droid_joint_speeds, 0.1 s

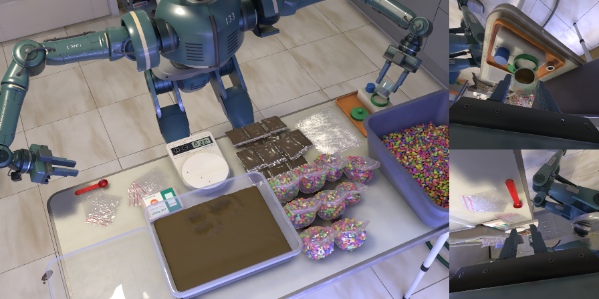R joints 7 100 -38 70 158 -96 54, 298 -521 108, 2 80 -59, -100 3 0, 27. L joints 75 96 -82 79 -51 83 -90, 363 529 105, 20 -55 -81, 94 35 -1, 51. Torso joints 205. Base. Camera 1314 -442 1233, -61 24 -76, 39 92 -2

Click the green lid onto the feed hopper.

[0.00, 0.00, 0.00, 0.00, 0.00, 0.00, 0.00, 0.76, 0.04, -0.07, 0.27, 0.38, -0.82, 0.18, 0.56, 0.57, 0.000, 0.000, 0.000, 0.00]
